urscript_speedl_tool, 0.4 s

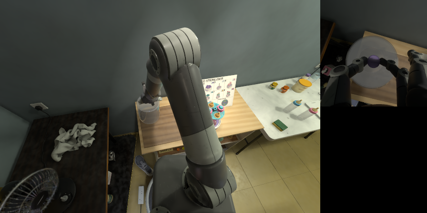R -91 764 592, -17 88 45, 91 -4 42, 29, tips 0 -27 175, 30 100 174, 0 25 177, -30 95 176. Camera 1034, 0 82 57, 100 0 0

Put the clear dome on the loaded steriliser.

speedl(in_tool([-0.014, 0.081, -0.059, 0.00, 0.00, 0.00]), a=5)
rq_move(232)
set_thumb([0.000, 0.000, 0.002])
set_index([0.000, 0.000, 0.000])
set_middle([0.000, 0.000, 0.000])
set_ring([0.000, -0.003, 0.000])
